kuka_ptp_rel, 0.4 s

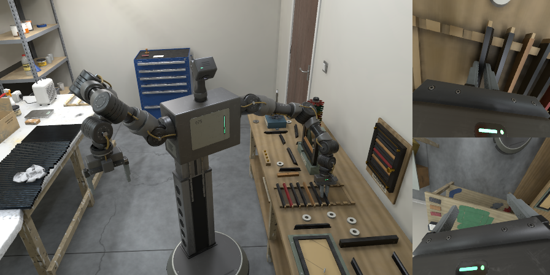R joints -5 140 7 97 -80 49 107, 378 -537 1357, 0 0 -100, 0 100 0, 110. L joints 27 72 -59 83 -47 -6 -119, 395 569 805, 18 -11 -98, -50 -87 0, 14. Torso joints 844. Base. Camera 1284 -655 2001, -76 42 -49, 50 86 -5

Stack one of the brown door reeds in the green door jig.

R: PTP_REL {A1 0.11, A2 -0.06, A3 -0.07, A4 0.04, A5 -0.02, A6 -0.03, A7 -0.05}
L: PTP_REL {A1 0.59, A2 1.74, A3 0.60, A4 2.81, A5 -1.42, A6 -0.28, A7 1.68}
L: GRIP(0.3)
